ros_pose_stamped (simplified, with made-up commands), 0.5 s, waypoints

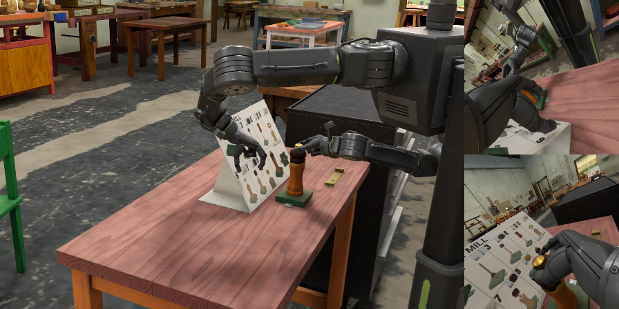R 401 104 176, 73 58 -38, 62 -78 0, 19, tips 13 17 104, 13 62 105, 5 36 62, -8 34 55, -18 33 50. L 384 300 152, -10 -8 -99, 38 92 -11, 50, tips 12 -8 105, 20 -70 105, 5 -71 105, -8 -34 56, -18 -33 51. Base. Camera -707 1139 690, 77 -54 -34, -57 -82 4
right_pose: {position: {x: 0.4007, y: 0.1037, z: 0.1765}, orientation: {x: -0.783, y: -0.275, z: -0.527, w: 0.182}}
right_gripper: {position: 0.0192}
right_thumb: {thumb_x: 0.0128, thumb_y: 0.0173, thumb_z: 0.1041}
right_index: {index_x: 0.0127, index_y: 0.0619, index_z: 0.1054}
right_middle: {middle_x: 0.0052, middle_y: 0.0363, middle_z: 0.0623}
right_ring: {ring_x: -0.0082, ring_y: 0.0339, ring_z: 0.0553}
right_little: {little_x: -0.0180, little_y: 0.0328, little_z: 0.0499}
left_pose: {position: {x: 0.3840, y: 0.3001, z: 0.1517}, orientation: {x: -0.197, y: -0.978, z: 0.050, w: 0.039}}
left_gripper: {position: 0.0497}
left_thumb: {thumb_x: 0.0125, thumb_y: -0.0082, thumb_z: 0.1046}
left_index: {index_x: 0.0198, index_y: -0.0705, index_z: 0.1054}
left_middle: {middle_x: 0.0054, middle_y: -0.0706, middle_z: 0.1051}
left_ring: {ring_x: -0.0083, ring_y: -0.0337, ring_z: 0.0557}
left_little: {little_x: -0.0180, little_y: -0.0328, little_z: 0.0505}
base: {forward: 0.0000, left: 0.0000, turn_left: 0.000}

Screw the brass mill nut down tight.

right_pose: {position: {x: 0.4007, y: 0.1066, z: 0.1758}, orientation: {x: -0.669, y: -0.489, z: -0.451, w: 0.331}}
right_gripper: {position: 0.0193}
right_thumb: {thumb_x: 0.0129, thumb_y: 0.0166, thumb_z: 0.1042}
right_index: {index_x: 0.0127, index_y: 0.0616, index_z: 0.1054}
right_middle: {middle_x: 0.0052, middle_y: 0.0364, middle_z: 0.0626}
right_ring: {ring_x: -0.0083, ring_y: 0.0339, ring_z: 0.0548}
right_little: {little_x: -0.0178, little_y: 0.0328, little_z: 0.0496}
left_pose: {position: {x: 0.3839, y: 0.3001, z: 0.1518}, orientation: {x: -0.197, y: -0.978, z: 0.050, w: 0.039}}
left_gripper: {position: 0.0502}
left_thumb: {thumb_x: 0.0127, thumb_y: -0.0078, thumb_z: 0.1046}
left_index: {index_x: 0.0198, index_y: -0.0698, index_z: 0.1055}
left_middle: {middle_x: 0.0054, middle_y: -0.0707, middle_z: 0.1050}
left_ring: {ring_x: -0.0084, ring_y: -0.0335, ring_z: 0.0553}
left_little: {little_x: -0.0178, little_y: -0.0328, little_z: 0.0506}
